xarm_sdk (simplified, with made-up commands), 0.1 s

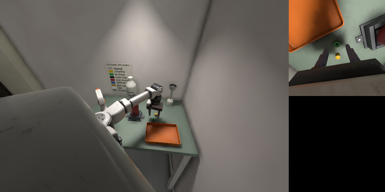R 637 381 947, -1 1 -100, -47 88 1, 55. Base. Head 46 35. Camera 231 63 1479, 57 59 -57, 72 -69 0
arm.set_servo_cartesian([637.2, 380.8, 947.1, 179.5, -0.3, -151.8])
arm.set_gripper_position(424)
base.move(0.0, 0.0, 0.0)
head.move(46.1, 35.0)

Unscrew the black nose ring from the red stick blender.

arm.set_servo_cartesian([635.0, 383.9, 1001.7, 179.4, -0.4, -150.3])
arm.set_gripper_position(602)
base.move(-0.1, 0.1, 0.0)
